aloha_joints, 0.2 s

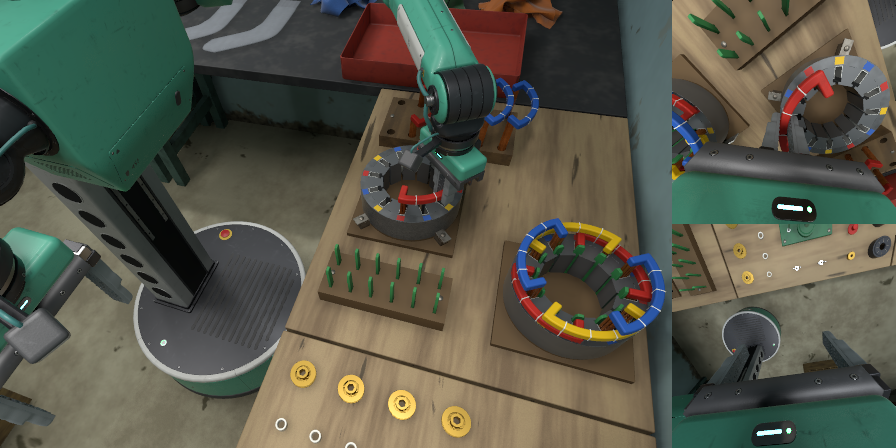R joints 10 123 5 127 -54 82 -147, 372 -397 361, 0 0 -100, 0 -100 0, 110. L joints 90 21 -95 82 -89 85 -73, 652 60 141, 0 -1 -100, -72 69 0, 13. Torso joints 585. Base. Camera 679 -437 729, -26 53 -81, 94 32 -9
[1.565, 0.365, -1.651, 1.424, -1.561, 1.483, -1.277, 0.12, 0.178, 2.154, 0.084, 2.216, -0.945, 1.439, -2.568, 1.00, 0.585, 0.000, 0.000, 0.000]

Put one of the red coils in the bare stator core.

[1.534, 0.362, -1.667, 1.419, -1.586, 1.455, -1.277, 0.00, 0.178, 2.154, 0.084, 2.216, -0.945, 1.439, -2.568, 1.00, 0.586, 0.000, 0.000, 0.000]
